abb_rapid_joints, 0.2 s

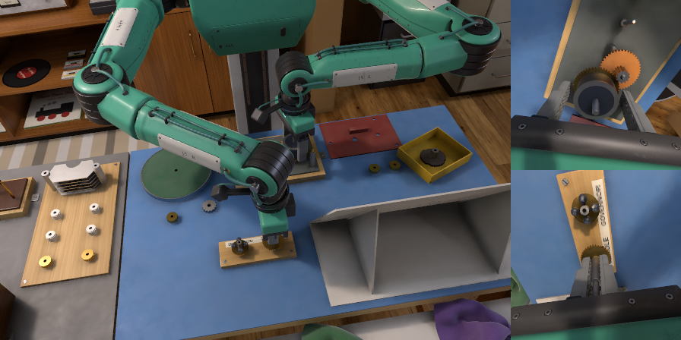R joints 87 14 -92 69 88 -87 -36, 695 -41 56, -1 -1 -100, -100 -2 1, 11. L joints 84 27 -89 117 84 -91 15, 458 47 61, 0 0 -100, -96 -27 0, 70. Torso joints 589. Base. Camera 1145 -76 784, -65 2 -76, 11 99 -7
T_ROB_R: MoveAbsJ [87.3,14.3,-91.8,69.0,88.2,-87.2,-36.3], vmax, fine, tool0;
T_ROB_R: g_MoveTo 11.5;
T_ROB_L: MoveAbsJ [83.7,27.5,-89.2,117.3,84.0,-90.7,15.2], vmax, fine, tool0;
T_ROB_L: g_MoveTo 70.4;
Set_torso [589.0];
Set_base [0.0,0.0,0.0];

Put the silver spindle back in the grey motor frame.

T_ROB_R: MoveAbsJ [87.4,14.5,-91.6,69.3,88.4,-87.4,-36.2], vmax, fine, tool0;
T_ROB_R: g_MoveTo 0.0;
T_ROB_L: MoveAbsJ [83.9,27.5,-89.0,117.4,84.2,-90.9,15.2], vmax, fine, tool0;
